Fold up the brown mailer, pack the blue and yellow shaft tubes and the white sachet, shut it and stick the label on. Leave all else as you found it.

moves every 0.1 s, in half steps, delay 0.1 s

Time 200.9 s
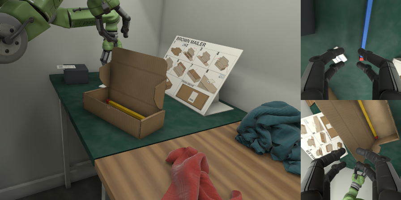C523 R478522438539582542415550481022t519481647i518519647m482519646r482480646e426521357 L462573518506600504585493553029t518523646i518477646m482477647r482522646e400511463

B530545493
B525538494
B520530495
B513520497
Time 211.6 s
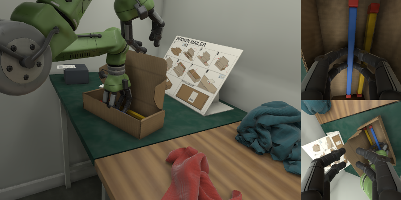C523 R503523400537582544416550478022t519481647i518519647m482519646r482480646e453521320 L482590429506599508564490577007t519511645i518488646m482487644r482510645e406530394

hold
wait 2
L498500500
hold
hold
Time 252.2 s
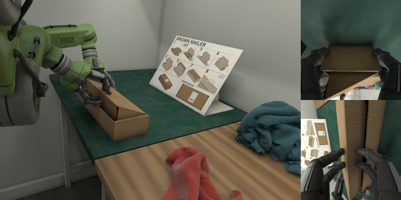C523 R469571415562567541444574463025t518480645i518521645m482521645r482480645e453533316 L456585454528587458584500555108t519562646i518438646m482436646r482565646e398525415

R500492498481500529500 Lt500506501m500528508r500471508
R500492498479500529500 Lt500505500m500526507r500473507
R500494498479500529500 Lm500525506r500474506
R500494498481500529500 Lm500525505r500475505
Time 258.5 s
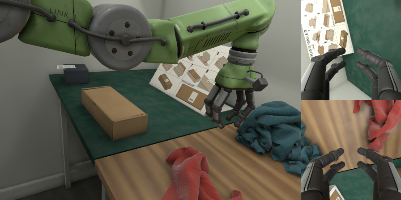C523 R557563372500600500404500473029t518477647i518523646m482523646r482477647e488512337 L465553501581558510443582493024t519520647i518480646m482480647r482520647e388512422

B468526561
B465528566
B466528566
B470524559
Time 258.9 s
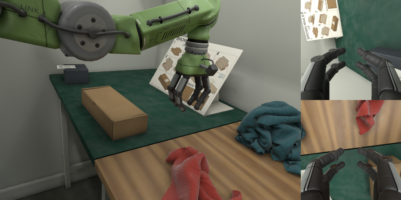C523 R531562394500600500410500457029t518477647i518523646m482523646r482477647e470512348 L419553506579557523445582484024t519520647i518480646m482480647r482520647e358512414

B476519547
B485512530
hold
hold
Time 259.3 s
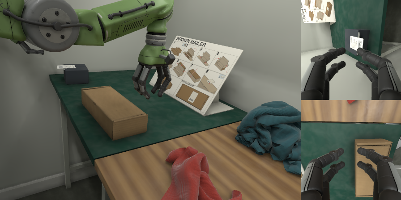C523 R508562408501600500417501445029t518477647i518523646m482523646r482477647e455512355 L381553503575557534448582476024t519520647i518480646m482480647r482520647e334512405

hold
hold
hold
hold
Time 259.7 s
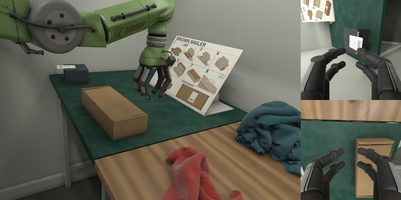C523 R510563409500600500417500444029t518477647i518523646m482523646r482477647e455512355 L382554504574558534448582476024t519520647i518480646m482480647r482520647e334512405

hold
hold
hold
hold
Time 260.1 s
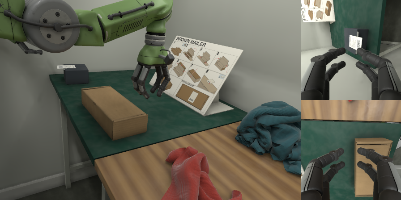C523 R509562408500600500417501444029t518477647i518523646m482523646r482477647e455512355 L381553503574557534448582476024t519520647i518480646m482480647r482520647e334512405

L502504498
L506528500502500494500
L514556503506500488500
L518572503509500484500
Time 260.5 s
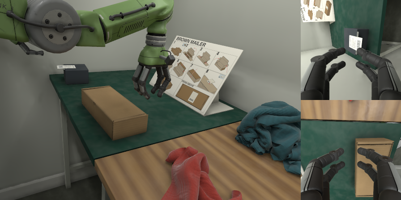C523 R509562409500600500417500444029t518477647i518523646m482523646r482477647e455512355 L382555504575556535449583476024t519520647i518480647m482480647r482520647e334513405

L522572505509500484500
L524568505506500486500
L526558507506500488500
L528536509504500492500
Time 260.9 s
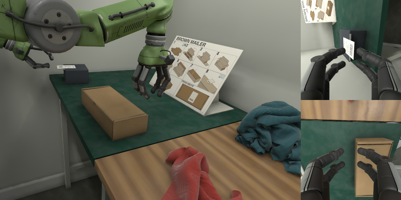C523 R509562409500600500417500444029t518477647i518523646m482523646r482477647e455512355 L387570505581546536458589481024t519520647i518480647m482480647r482520647e334519408

L528514511
L530502511
L528500509
L518498507
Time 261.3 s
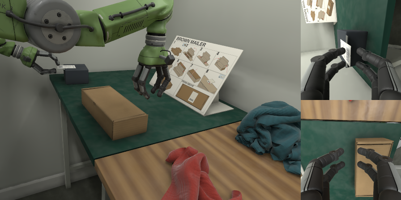C523 R509562409500600500417500444029t518477647i518523646m482523646r482477647e455512355 L393576508583542537461591482024t519520647i518480647m482480647r482520647e337519413

hold
hold
hold
hold
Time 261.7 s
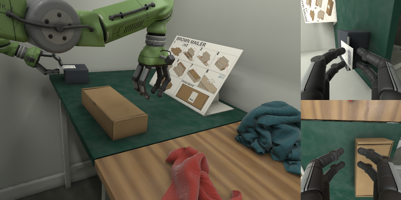C523 R509562409500600500417500444029t518477647i518523646m482523646r482477647e455512355 L396576509583543537461590482024t519520647i518480647m482480647r482520647e338519415

hold
L496498498
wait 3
Lt500495500i500505500m500506500r500495500
hold
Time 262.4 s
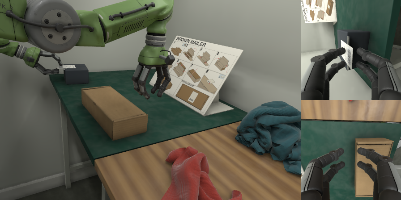C523 R509562409500600500417500444029t518477647i518523646m482523646r482477647e455512355 L395576509583543537461591482024t519520647i518480647m482480647r482520647e338519415

Lt500495500i500505500r500494500
Lt500495500i500505500m500506500r500494500
Lt500495500i500505500m500506500r500494500
Lt500495500i500505500m500506500r500494500
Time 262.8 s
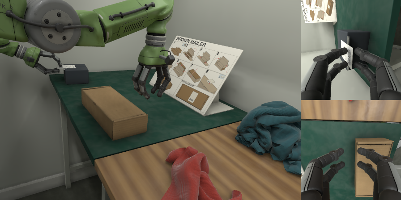C523 R509562409500600500417500444029t518477647i518523646m482523646r482477647e455512355 L395576509583543537461590482013t519514647i518485647m482486647r482515647e338519415

Lt500495500i500505500m500506500r500494500
Lt500495500i500505500m500506500r500494500
Lt500495500i500505500r500495500
Lt500499500i500501500m500503499r500498499
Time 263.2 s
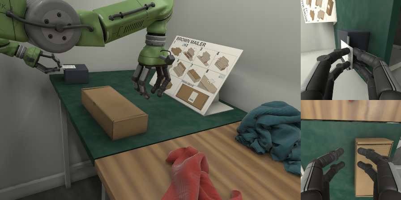C523 R509562409500600500417500444029t518477647i518523646m482523646r482477647e455512355 L395576509583543537461591482001t519508647i518491647m482492647r482508647e338519415

Lt500495497i500507496m500509495r500492496
Lt500491495i500514493m500516492r500486493
Lt500489494i500517491m500519490r500483491
Li500516492
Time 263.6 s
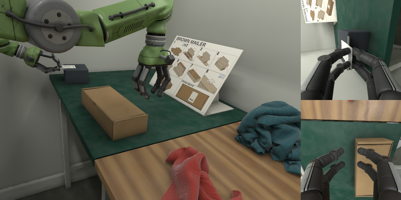C523 R509562409500600500417500444029t518477647i518523646m482523646r482477647e455512355 L395575509583542537461591483000t519507646i518492646m482493647r482506646e338519415

Lr500485492
Li500515493
hold
hold
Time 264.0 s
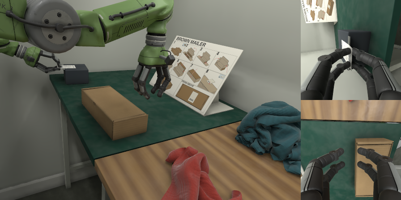C523 R509562409500600500417500444029t518477647i518523646m482523646r482477647e455512355 L396575509583542537461591483000t519506646i518493646m482493647r482505646e338519415

hold
Lr500486493
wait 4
L492496496
L484486491
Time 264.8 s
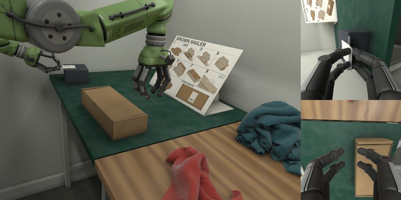C523 R509562409500600500417500444029t518477647i518523646m482523646r482477647e455512355 L396575509583542537462591483000t519506646i518493646m482493647r482505646e338519415

L476474487
L469464483500500502500
L469456485498500504500
L469450485496500506500
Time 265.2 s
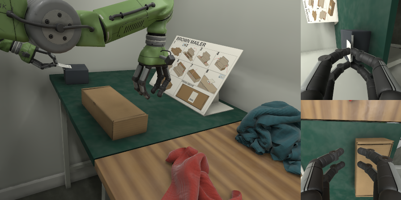C523 R509562409500600500417500444029t518477647i518523646m482523646r482477647e455512355 L392571507582543537461590482000t519505645i518494646m482494646r482505646e336519410

L497454478492500510500
L549468466486498511500
Re502502502 L588478455480498509500e535480479
L600482450478498509500
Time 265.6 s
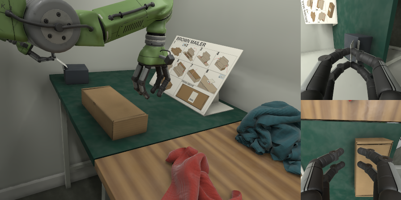C523 R509562409500600500417500444029t518477647i518523646m482523646r482477647e455512355 L395562501578552535454585474000t519505645i518494646m482494646r482505646e337517404

L598482449478498511500
L596484451478496511500
L596482453478496509500
L596484451478498509500
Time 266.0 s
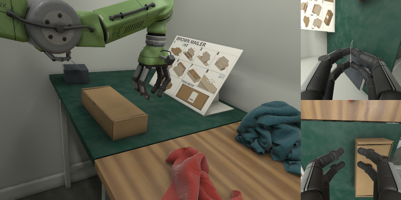C523 R509562409500600500417500444029t518477647i518523646m482523646r482477647e455513355 L416559491573563527449576460000t519505645i518494646m482494646r482505646e345513401

L594484447480498509500
L590486443484496509500
L584488435488496506500
L579490425494496504500
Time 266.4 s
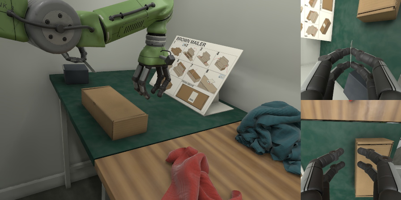C523 R509562409500600500417500444029t518477647i518523646m482523646r482477647e455513355 L436556480567571520445566449000t519505645i518494646m482494646r482505646e354508400

L567496414502496500500
L557500406510498498500
L550506402516498497500
L546506400518496493500
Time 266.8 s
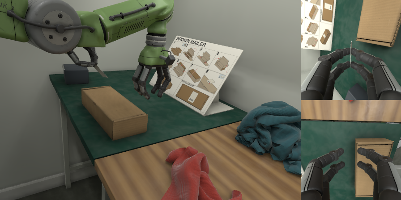C523 R509562409500600500417500444029t518477647i518523646m482523646r482477647e455513355 L449556464566571522446566448000t519505645i518494646m482494646r482505646e357509390

L544508400520496493500
L544508400520498493500t500492497m500518491
L544508400520498493500
L544508400520496493500
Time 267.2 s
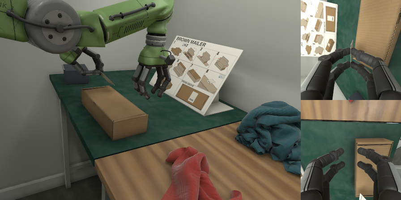C523 R509562409500600500417500444029t518477647i518523646m482523646r482477647e455513355 L460558440569563535451576458000t519505645i518494646m482494646r482505646e353514376

L544508400520496493500
L544508398520498495500
L533506419516498495500
L515500461
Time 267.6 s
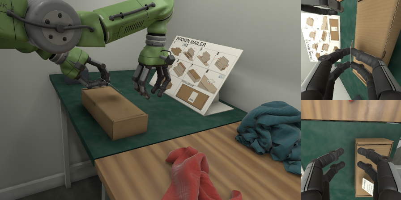C523 R509562409500600500417500444029t518477647i518523646m482523646r482477647e455513355 L470559419570555546455584469000t519505646i518493646m482494646r482505646e352518368

L500498492502500498500i500515492r500487494
hold
L496500502
hold
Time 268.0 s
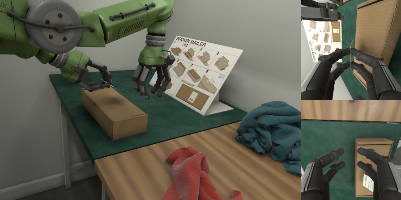C523 R509562409500600500417500444029t518477647i518523646m482523646r482477647e455513355 L471559417571553547456585470000t519505646i518494646m482494646r482505646e352519367

hold
L498502500
hold
L496500500
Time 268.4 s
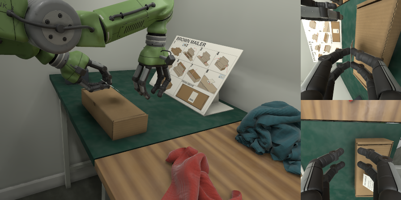C523 R509562409500600500417500444029t518477647i518523646m482523646r482477647e455513355 L471560417570553547456585470000t519505646i518494646m482494646r482505646e353519367

hold
hold
R473502527498500504500 L502516498
R448508556494500508500 L508534496
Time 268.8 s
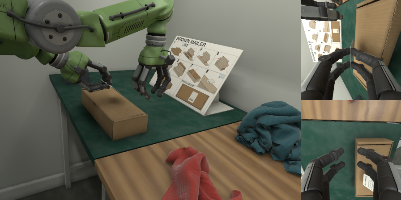C523 R509562409500600500417500445029t518477647i518523646m482523646r482477647e455513355 L471560417571553547456585470000t519505646i518493646m482494646r482505646e352519367

R437510572494500510500 L508538496
R437512570494500510500 L506534498
R442520562496500510500 L500528498502502498500
R448530548496500508500 L496518496504502496500
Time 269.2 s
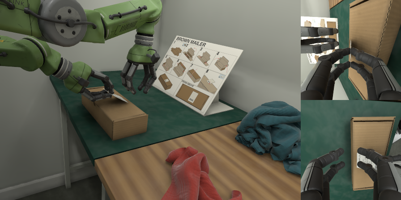C523 R496565424493600495417491445029t518477647i518523646m482523646r482477647e455511364 L473568417571553547456585471000t519505646i518494646m482494646r482505646e355521368

R465540525 L490516494502500496500
R482548503 L490512494502500496500
R492546496 L492510494
R496538496
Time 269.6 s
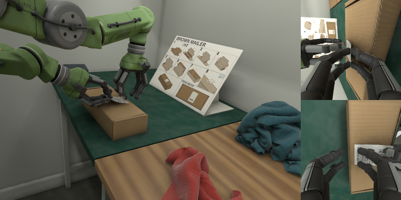C523 R490575428490599493417488445029t518477647i518523646m482523646r482477647e454513369 L472572416572550548458586473000t519505646i518494646m482494646r482505646e354523367

R498520500
Ri500499501 L498498500
R498516498500500500500m500498501
hold
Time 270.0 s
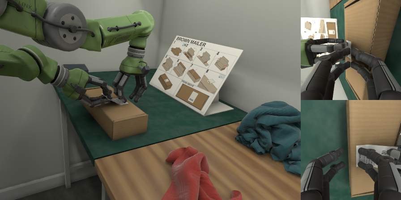C523 R490576429490599493417488445031t518477647i518524646m482524646r482477647e454514369 L472572416572550548458587473000t519505646i518494646m482494646r482506646e354524367

Ri500498501
R496518496i500497501m500497501 Lt500494497i500512494m500514493r500490496
Ri500497502 Lt500498499i500504498m500505498r500497499
Rm500496502 Lt500501500i500499500m500499500r500501500
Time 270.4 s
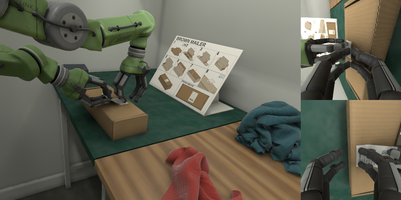C523 R490576429489599493418487445031t518477647i518524646m482524646r482477647e454514369 L472572416572550548458587473000t519505646i518494646m482494647r482506646e354524367

Ri500497502 Lt500501500i500498500m500499500r500501500
Lt500502500i500498500m500498500r500502500
Ri500497501 Lt500502500i500497500m500497500r500502500
Lt500506499i500494500m500493499r500506499
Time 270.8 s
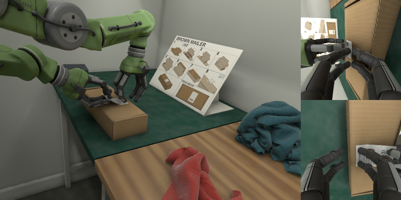C523 R490576429489599493418487445030t518477647i518523647m482524647r482477647e454514369 L472572416572550548458587473000t519508647i518492646m482493647r482508647e354524367

Rm500497500 Lt500509500i500493501m500492500r500509500
Lt500509499r500509499
Rm500496500 Lt500506500r500507500
hold
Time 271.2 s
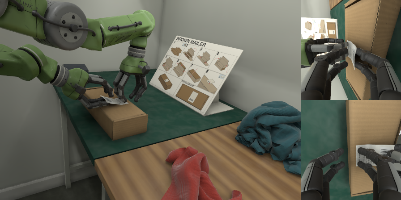C523 R490576429489599493418487445030t518477647i518523647m482524647r482477647e454514369 L472571416572550548458587473017t519518646i518485647m482485647r482516646e354524367

Lt500502500i500502500m500501500r500502500
Ri500497500 Lt500495498i500508497m500507497r500494498
Rm500496499 L492504496t500490497i500514495m500513495r500487496
L486502492t500487496i500516493m500516493r500484494
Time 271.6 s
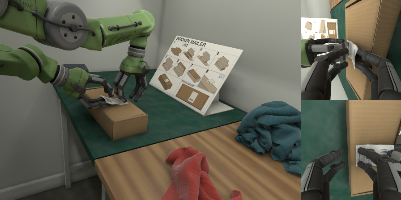C523 R490576429489599493418487445030t518477647i518523647m482524647r482477647e454514369 L472571416572550548458587473017t518519646i518487646m482486646r482517646e354524367

L484500491t500491497i500510496m500511496
L482496489t500495498i500503499m500504499r500492496
Rm500493499 L482494489t500497499i500500501m500501501r500495498
Ri500493500 L480496487t500499500i500498502m500499501r500498499
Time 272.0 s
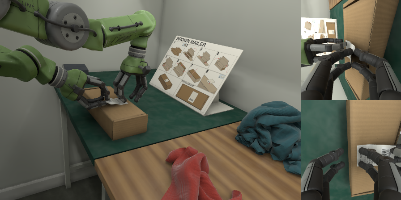C523 R490576429488599493418486445033t518477647i518526647m482526647r482477647e454514370 L471572415572550548458587473000t518512645i518497643m482495643r482510645e352524367

L482496489t501500500i500497502m500498501r500501500
Ri500491500m500492500 L484496489t501500500i500496502m500498501
L482496489t501498499i500498501r500498499
Ri500490499m500491499 L480498487m500499501
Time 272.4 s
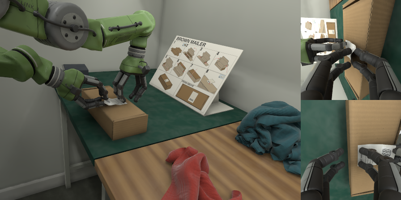C523 R490576429488599493418486445033t518477647i518527647m482525647r482477647e454514370 L469572414572550548458587473005t518515647i518493645m482493645r482513647e350524366

Ri500489499 L480498487m500499501r500497498
Ri500488498m500489498 L480498487t501498499i500499501
Ri500489499m500492499 L480498487r500499499
Ri500493500 L484498489
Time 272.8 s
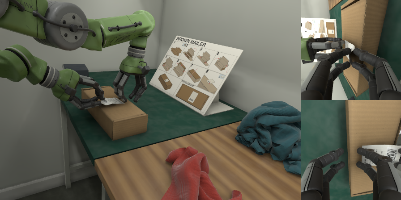C523 R490576429488599493418486445028t518477647i518522646m482521646r482477647e454514370 L466572412572550548458587473004t519513646i518493646m482492646r482510646e347525365

Rm500497500 L486502492
Ri500496501 L488502492
Ri500497501m500499501
Ri500497501m500500501
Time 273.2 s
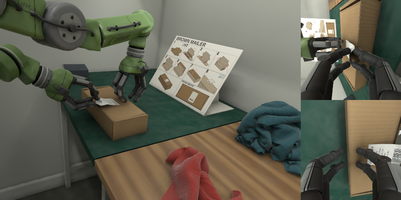C523 R489576429489599493417487445027t518477647i518520646m482519646r482477647e454514369 L462572410572550548458587473005t519513646i518492646m482492646r482511646e344525364

R502518496i500498501m500500501
Ri500498501m500501501 Lm500499500
Ri500499501
Rm500502501
Ri500499501
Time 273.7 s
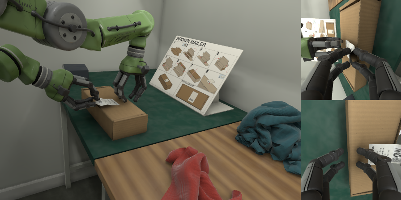C523 R490576429489599493417487445028t518477647i518521646m482520646r482477647e454514369 L462572410572550548458587473005t519513646i518492646m482492646r482511646e344525364

Rm500502501 L504502502
Ri500499501m500502501
Ri500500501m500503501 L502500500
hold
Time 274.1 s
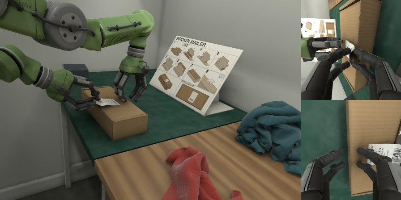C523 R490576429489599493417487445028t518477647i518522647m482521646r482477647e454514369 L463572410572550548458587473005t519513646i518492646m482491646r482511646e344525364

Rm500503501
R498512494m500503501
R498500494i500500501m500504501
R498486494
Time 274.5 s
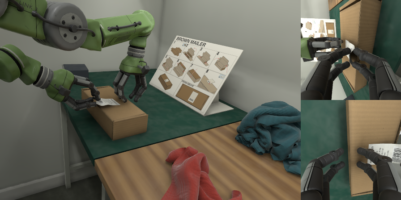C523 R490576429489599493417487445028t518477647i518522647m482522646r482477647e454514369 L463572410572550548458587473005t519513646i518492646m482491646r482511646e344525364

R500474496m500502500
R498472496i500501500m500499500 L500498500
R496484496i500501499 L506498502
R496494498 L510498506
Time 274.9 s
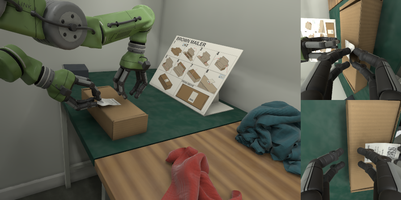C523 R490572428490599493417488445029t518477647i518522647m482524647r482477647e453513368 L464572411572550548458586473005t519513646i518492646m482491646r482511646e344525364

L512498510
L512498510
L514496508
L512498506
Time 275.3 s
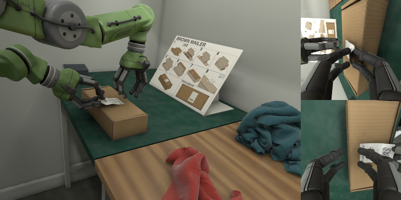C523 R490572428490599493417488445030t518477647i518523646m482523647r482477647e453513368 L467572413572550548458587473005t519513646i518492646m482491646r482511646e347524365

L512496508
L508498506
hold
hold
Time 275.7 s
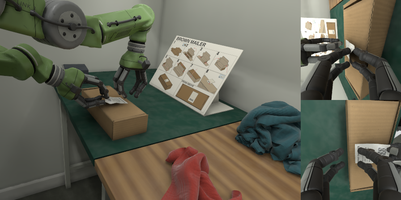C523 R490572428490599493417488445030t518477647i518523646m482523647r482477647e453513368 L469571414572550548458586473005t519513646i518492646m482491646r482511646e350524366

hold
hold
hold
L494496496
